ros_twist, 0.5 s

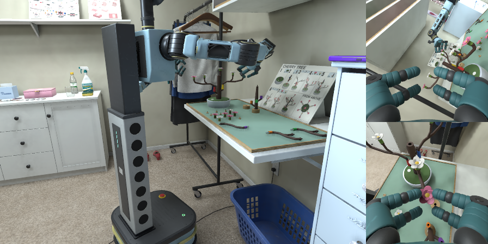R 570 -166 1030, 9 70 -70, 99 -12 1, 15, tips 19 -16 109, 19 16 109, -19 16 110, -19 -16 109. L 423 201 1095, 42 -89 18, -32 -33 -89, 20, tips 19 18 109, 19 -18 109, -19 -18 109, -19 19 109. Base. Camera -526 -1061 1168, 56 78 -29, 80 -59 -3

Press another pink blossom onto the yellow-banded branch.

right_twist: {linear: {x: 0.006, y: 0.051, z: 0.012}, angular: {x: 0.00, y: 0.00, z: 0.00}}
right_gripper: {position: 0.016}
right_thumb: {thumb_x: 0.000, thumb_y: 0.000, thumb_z: 0.000}
right_index: {index_x: 0.000, index_y: 0.000, index_z: 0.000}
right_middle: {middle_x: 0.000, middle_y: 0.000, middle_z: 0.000}
right_ring: {ring_x: 0.000, ring_y: 0.000, ring_z: 0.000}
left_twist: {linear: {x: 0.000, y: 0.000, z: 0.000}, angular: {x: 0.00, y: 0.00, z: 0.00}}
left_gripper: {position: 0.021}
left_thumb: {thumb_x: 0.000, thumb_y: 0.000, thumb_z: 0.000}
left_index: {index_x: 0.000, index_y: 0.000, index_z: 0.000}
left_middle: {middle_x: 0.000, middle_y: 0.000, middle_z: 0.000}
left_ring: {ring_x: 0.000, ring_y: 0.000, ring_z: 0.000}
cmd_vel: {linear: {x: 0.000, y: 0.000}, angular: {z: 0.000}}
